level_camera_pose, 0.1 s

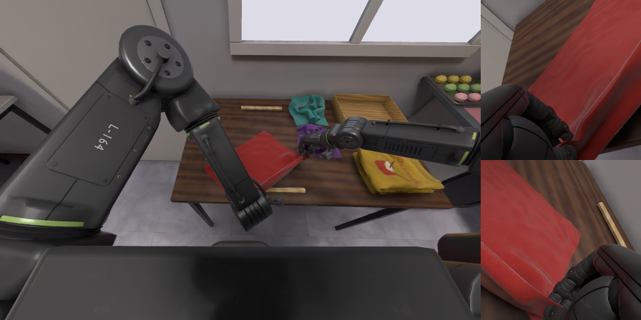R 249 520 353, 5 100 -7, -61 9 79, 0, tips 14 34 103, 17 46 105, 4 44 104, -10 41 103, -23 43 92. L 4 521 173, 3 100 -8, 36 -8 -93, 0, tips 13 -35 103, 18 -46 105, 3 -46 105, -11 -41 103, -23 -42 92. Base. Head 0 58. Camera 1362, 0 85 53, 100 0 0
R562630338505600493439509579000t500500500i500500500m500500500r500500500l500500500 L501630293503600492536492407000t500500500i500500500m500500500r500500500l500500500 B500500500 E500500

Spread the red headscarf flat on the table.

R559626342505600493439509578000t500509497i500492497m499499499 L498626297502600492537492407000t501489496i499508497m501503499
